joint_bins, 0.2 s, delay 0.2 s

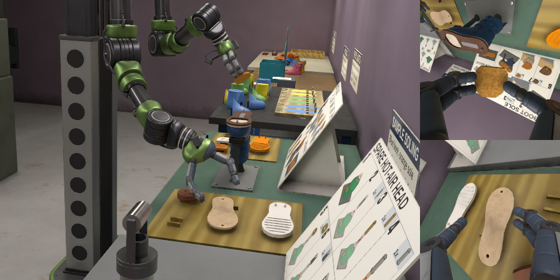R joints 51 -4 72 89 -44 33, 466 -547 842, 57 -49 -67, -82 -44 -37, 81, tips 0 -50 146, 12 48 147, -12 48 147. L joints -48 -1 118 -36 -102 -45, 451 -75 1057, 55 -42 -72, 20 90 -38, 40, tips 0 29 129, 12 -28 131, -12 -29 131. Torso joints 760. Base. Camera 655 -1740 1305, -17 95 -27, 98 19 5

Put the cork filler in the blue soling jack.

128 128 128 128 128 128 164 128 128 128 128 128 128 128 128 128 121 131 120 117 143 114 51 128 128 128 128 128 128 128 128 128 128 128 128 128
